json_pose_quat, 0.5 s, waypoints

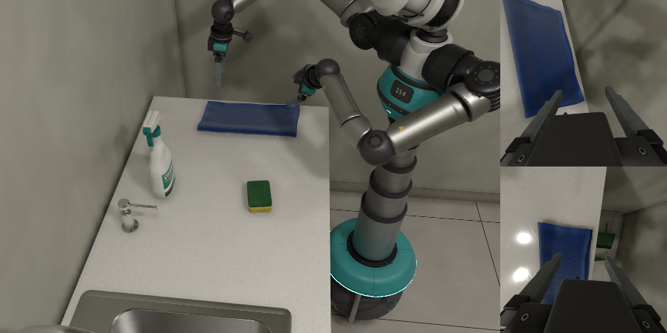R 304 -531 1042, 7 -6 -100, -70 -71 -1, 80. L 165 -329 1036, -12 -69 -71, -68 -46 57, 80. Camera 1063 575 1960, -44 -55 -71, -78 63 0
{"right": {"position": [0.304, -0.531, 1.042], "rotation": [0.013, 0.924, -0.381, 0.042], "gripper": 0.080}, "left": {"position": [0.165, -0.329, 1.036], "rotation": [0.368, 0.852, -0.363, 0.085], "gripper": 0.080}}

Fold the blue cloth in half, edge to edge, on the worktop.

{"done": true}
